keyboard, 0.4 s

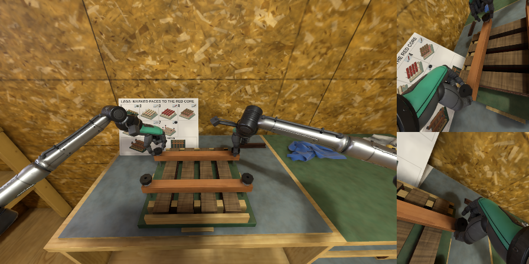R 158 359 448, 1 100 1, 23 -1 97, 29, tips 15 16 125, 15 77 125, 6 43 74, -10 40 66, -22 40 59. L -171 358 441, 1 100 1, -75 2 -67, 18, tips 20 -22 124, 15 -65 125, 7 -43 72, -9 -40 63, -21 -39 57. Base. Head 0 26. Camera 870, 0 52 85, 100 0 0

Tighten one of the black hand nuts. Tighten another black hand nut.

L> r1 e20 x17 thumb -2 -6 -4 index 2 6 -5 middle 0 0 -5 ring -1 0 -5 little 0 0 -3
